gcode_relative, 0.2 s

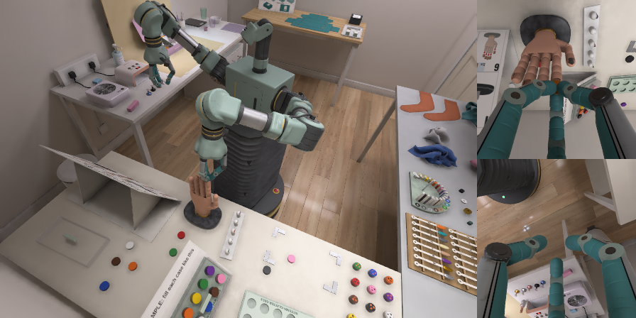R 375 -251 322, 0 1 -100, 74 -67 -1, 28, tips 0 -22 147, 19 11 147, -19 11 146. L 568 207 256, 20 6 -98, -70 71 -10, 2, tips 0 9 146, 8 -4 146, -7 -4 147. Base. Camera 891 552 844, -55 -40 -73, -63 77 6

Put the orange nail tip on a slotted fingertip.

T1 G91 G1 X0.0 Y0.0 Z0.0 A0.0 B0.0 C0.0 S28.0
T2 G91 G1 X0.1 Y-0.1 Z-1.4 A0.0 B0.1 C-0.5 S0.0
